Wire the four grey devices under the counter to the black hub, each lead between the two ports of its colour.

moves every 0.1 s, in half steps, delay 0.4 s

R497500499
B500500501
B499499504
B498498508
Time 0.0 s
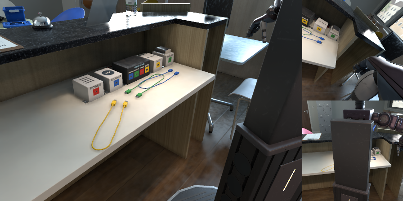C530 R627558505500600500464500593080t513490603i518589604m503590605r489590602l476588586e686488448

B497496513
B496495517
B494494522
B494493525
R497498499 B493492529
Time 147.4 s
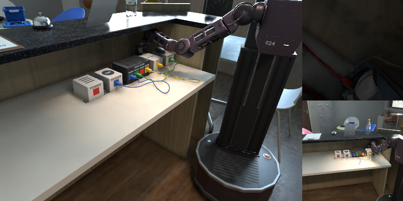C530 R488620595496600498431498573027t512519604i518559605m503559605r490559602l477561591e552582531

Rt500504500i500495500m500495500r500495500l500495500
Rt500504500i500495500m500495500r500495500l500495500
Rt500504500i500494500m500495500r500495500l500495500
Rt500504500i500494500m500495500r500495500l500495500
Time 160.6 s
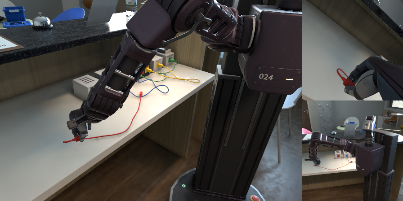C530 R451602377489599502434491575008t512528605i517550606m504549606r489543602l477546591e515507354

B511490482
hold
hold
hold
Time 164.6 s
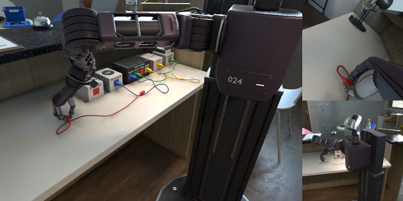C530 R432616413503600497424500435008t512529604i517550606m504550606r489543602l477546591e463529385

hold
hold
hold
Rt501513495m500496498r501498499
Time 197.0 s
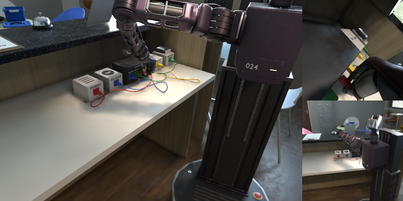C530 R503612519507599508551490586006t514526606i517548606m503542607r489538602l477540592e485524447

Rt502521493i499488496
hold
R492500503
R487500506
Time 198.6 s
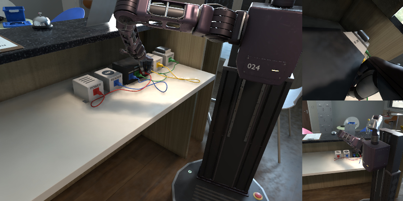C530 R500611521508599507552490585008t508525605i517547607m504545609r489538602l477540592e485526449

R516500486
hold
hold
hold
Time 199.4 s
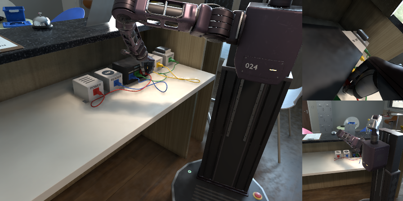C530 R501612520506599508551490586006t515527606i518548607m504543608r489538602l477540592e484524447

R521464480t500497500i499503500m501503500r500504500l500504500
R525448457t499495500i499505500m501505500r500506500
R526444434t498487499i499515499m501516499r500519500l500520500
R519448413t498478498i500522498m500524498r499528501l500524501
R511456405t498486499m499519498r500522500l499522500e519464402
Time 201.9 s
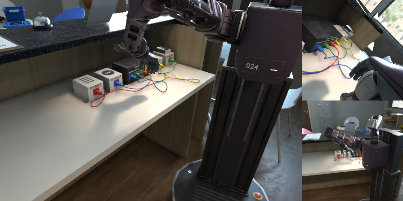C530 R500590462505600508553491584034t513515605i517562605m503562605r490562602l477564592e508506391

R409540476498506507500t500506499i500498499m500499499e467556520
R416540491500506506500t500499500i500501500m500501500e462556530
R435534501502504506500e466548531
R454522503502502506500m500500501
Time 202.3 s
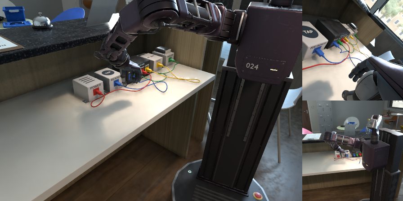C530 R482596452502600507558493581027t513519604i517558605m503559605r490559602l477561592e506515388

R477510502
hold
hold
hold
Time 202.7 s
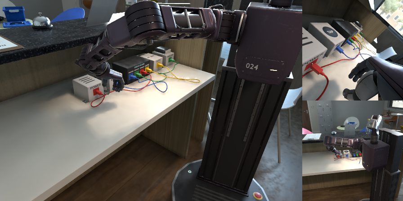C530 R465604449499600508561495579025t513521604i518558605m503559605r490559602l477561592e500526393

R491500516498500501500
R477502531
R468508541498500501500
R468514541499500503500
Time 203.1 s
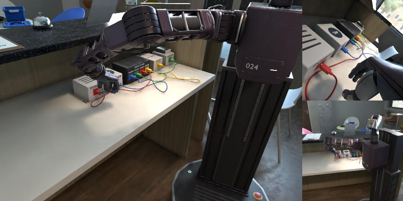C530 R462605449497600508561495579026t513520604i518558605m503559606r490559602l477561592e498528394

R473518533499500503500
R481522524
R488520513
R494516506
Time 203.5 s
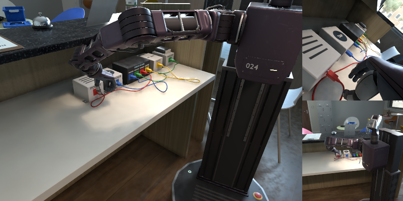C530 R457607455497600507561496579026t513520604i518558605m503559606r490559602l477561592e495530399

R499510503
hold
hold
Rt500504500i500495500m500494500r500495500l500495500
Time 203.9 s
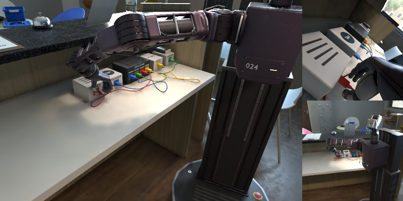C530 R453611460496600507562497579026t513520604i518558605m503559606r490559602l477561592e491534405

hold
Rt500504500i500495500m500494499r500495500l500495500
Rt500503500i500495500m500494499r500495500l500495500
Rt500503500i500495500m500495500r500495500l500495500
Rt500503500i500495500m500496500r500495500l500495500
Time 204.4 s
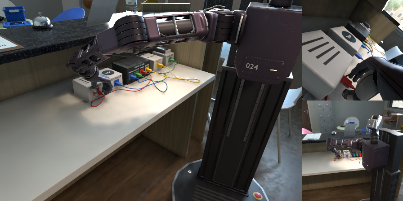C530 R453612460496600507562497579024t513521604i518557605m503557606r490558602l477559592e491535406

Rt500504500i500498500m500495500r500495500l500495500
Ri500500499m500495500r500495500l500495500
Rt500499500m500495500r500494500l500495500
Rt500505499i500495499m500499499l500496500
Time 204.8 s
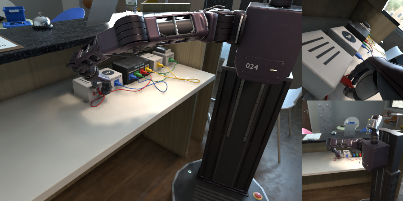C530 R453612460496600507562497579012t513525604i518551606m503549605r490551602l477553592e491535406

Rt501512496i500492498m500499498
Rt501517495i499491498m501498498
Ri499490497m501496498r500499500l500498500
hold
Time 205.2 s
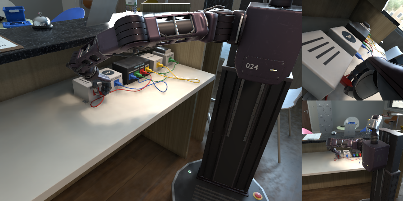C530 R453612460496600507561497579009t513526605i518550605m503545606r490545603l476546592e491535406

Rt501515495m500495498r500498499
Ri499489496r500497499
hold
hold
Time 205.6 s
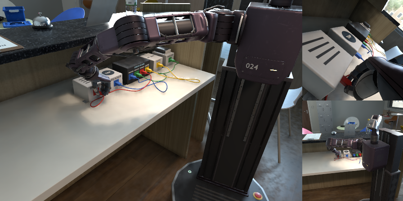C530 R453612460496600507561497579007t513528604i518549606m504546605r490543603l476544592e491535406

R497498503
R492498507
R487498511
R483500512
R481500513
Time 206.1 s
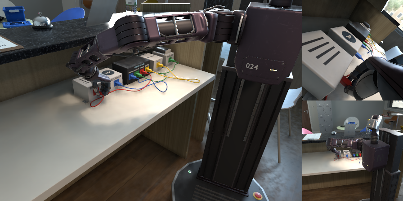C530 R453612460496600507561497579006t513528604i517548606m503545605r489542603l476542592e491535406

R479498514
R474500517
R471500519
R471500519
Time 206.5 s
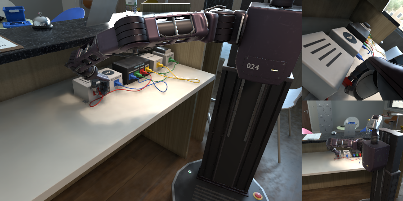C530 R452612461497600506562497579006t511528604i517549606m503546605r489541603l476542592e490536408

R474500517
R487500511
R497500503
R504500499
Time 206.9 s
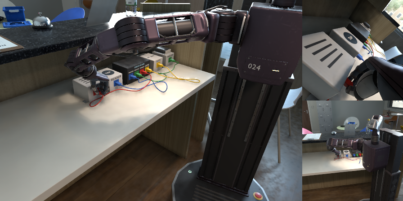C530 R452612461498600505562497578007t510529604i517550606m502547606r489543604l476542592e489538410

R508500497
R508500497
hold
hold
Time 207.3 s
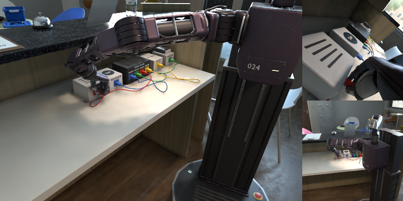C530 R452612461497600506562497578006t510529604i517550606m502547606r489543603l476542592e490537409

Ri500489497l501499500
hold
Rt502515495i500489496m500494498
R503500497t502516495i499488496r500497499l500499500
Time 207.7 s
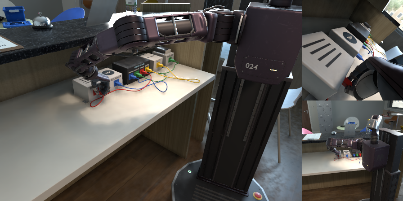C530 R452612461496600506562497579006t512528604i517549606m503546606r489542603l476542592e491536407

R505500496
Rm501494497
R505498496
hold
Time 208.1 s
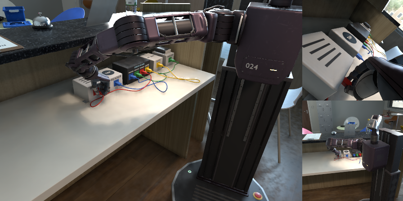C530 R453612461496600507561497579006t513528604i518549607m503546606r489542603l477541592e491536407

hold
R507500495
R509500495
R510500492
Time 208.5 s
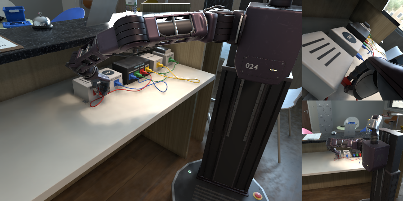C530 R453612460496600507561497579006t514528605i518549607m504545606r489540603l477541592e491535406

R510498492
R512498492
R512498492
R514498491
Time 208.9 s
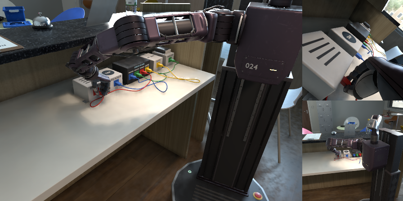C530 R453612460496600507561497579006t515528605i518549607m504545606r489540602l477541592e491535406

R514498491
R514498491
R512498492
R508500493
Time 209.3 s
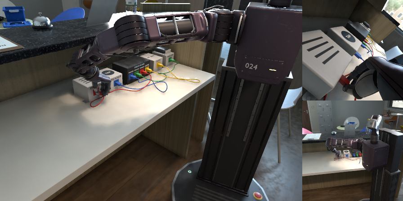C530 R454612459496600507561497579006t517528605i518549607m504545605r489539602l477541592e492535405

R509500495
hold
hold
hold
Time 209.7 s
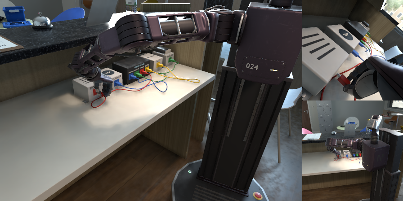C530 R456612457496600507561497579005t516529605i518549607m504545605r489539602l477541592e493534403

R499498503499496498500
R498498505499494496500
R498498505500492494500
R496498506500492494500
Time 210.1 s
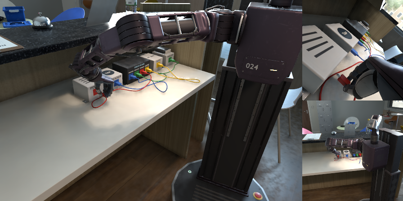C530 R457612457496600507561497579005t516529605i518549607m504545605r489539602l477541592e493534402

R494498508
R493498509499496498500
R493498509
R492498507
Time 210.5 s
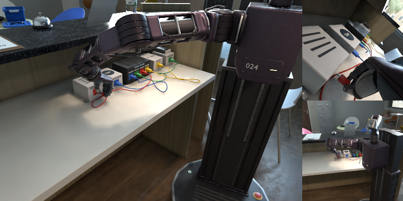C530 R456612458499600506558496581005t516529605i518549607m504545605r489539602l477541592e493534403

hold
hold
R497500503
hold
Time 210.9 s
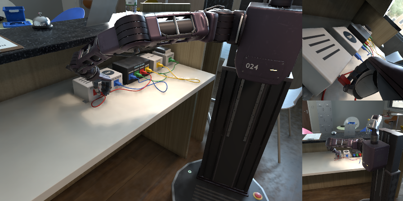C530 R455612459501600506556495583005t515529605i518549607m504544605r489539602l477541592e492535405

hold
R494498506
R488498508
R483498512
R481498513
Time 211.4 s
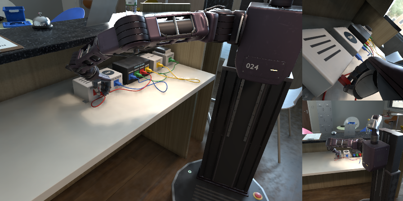C530 R454612459501600505556495583005t515529605i518549607m504545605r489539602l477541592e491535406

R479500514
R479500514
R476500517t502517494i499487495r500499500l500499500
R471502521
